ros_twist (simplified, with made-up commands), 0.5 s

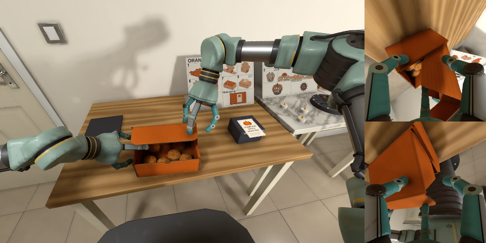R 476 -108 192, -29 28 -91, -87 -48 13, 81, tips 0 -48 147, 42 24 146, -42 24 147. L 475 106 113, 50 -51 -70, 86 39 33, 79, tips 0 47 147, 41 -23 147, -41 -24 147. Base. Head -8 40. Camera 110 -12 526, 76 -11 -64, -15 -99 0

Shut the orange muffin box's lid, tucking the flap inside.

right_twist: {linear: {x: -0.002, y: -0.001, z: -0.002}, angular: {x: 0.00, y: -0.01, z: 0.00}}
right_gripper: {position: 0.080}
right_thumb: {thumb_x: 0.000, thumb_y: 0.000, thumb_z: 0.000}
right_index: {index_x: 0.000, index_y: 0.000, index_z: 0.000}
right_middle: {middle_x: 0.002, middle_y: -0.003, middle_z: 0.001}
left_twist: {linear: {x: -0.051, y: 0.040, z: 0.016}, angular: {x: -0.13, y: 0.44, z: -0.04}}
left_gripper: {position: 0.081}
left_thumb: {thumb_x: 0.000, thumb_y: 0.000, thumb_z: 0.000}
left_index: {index_x: -0.008, index_y: 0.003, index_z: 0.001}
left_middle: {middle_x: 0.000, middle_y: 0.000, middle_z: 0.000}
cmd_vel: {linear: {x: 0.000, y: 0.000}, angular: {z: 0.000}}
head: {pan: 0.00, tilt: 0.00}
